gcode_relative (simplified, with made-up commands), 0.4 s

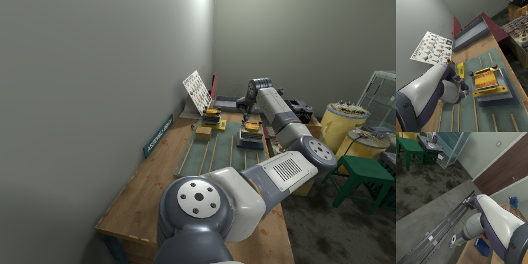R 625 1 271, 0 0 -100, 100 0 0, 96, tips 15 -12 123, 21 106 124, 4 106 125, -13 107 122, -28 104 102. L 391 801 183, 0 9 -100, -4 -100 -9, 6, tips 15 -32 125, 15 -61 126, 7 -45 63, -10 -43 56, -22 -42 51. Base. Head 83 31. Camera 61 89 551, 10 85 -52, 99 -12 0

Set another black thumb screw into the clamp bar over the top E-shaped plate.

T2 G91 G1 X-2.3 Y0.1 Z-3.4 A-1.7 B-7.5 C0.1 S0.0
